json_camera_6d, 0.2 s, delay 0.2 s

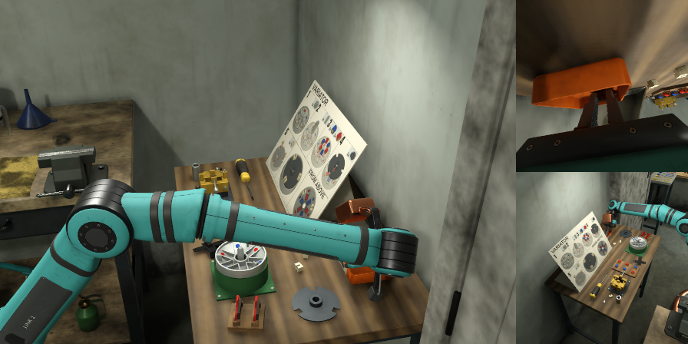R 230 192 1234, -14 17 98, -98 12 -16, 16. Camera 826, -2 -86 -51
{"arm": {"position": [0.230, 0.192, 1.234], "rotation": [0.139, 0.979, -0.150, -0.981, 0.115, -0.157], "gripper": 0.016}}

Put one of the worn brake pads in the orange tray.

{"arm": {"position": [0.231, 0.200, 1.234], "rotation": [0.139, 0.978, -0.153, -0.981, 0.115, -0.157], "gripper": 0.031}}
